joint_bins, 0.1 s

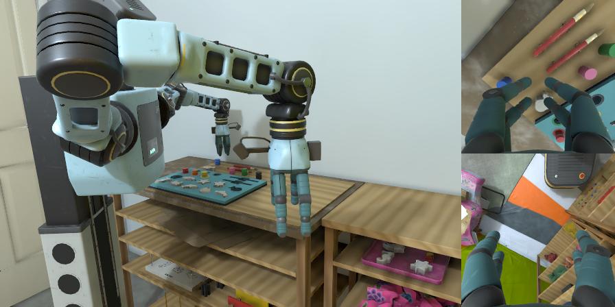R joints -28 124 30 113 117 -77 -54, 404 -299 214, 1 1 -100, 0 100 1, 112, tips 19 -66 131, 19 66 131, -19 66 131, -19 -66 131. L joints 33 100 -62 50 -65 75 -126, 216 755 92, 0 0 -100, 26 -97 0, 19, tips 18 17 131, 19 -17 131, -19 -17 131, -19 17 131. Torso joints 659. Base. Camera 339 -878 452, -5 97 -22, 100 4 -4

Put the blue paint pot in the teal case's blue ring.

135 119 124 133 124 125 127 255 128 128 128 128 128 128 128 128 128 128 128 128 128 142 117 147 139 120 133 43 128 128 128 128 128 128 128 128 128 128 128 128 128 111 142 125
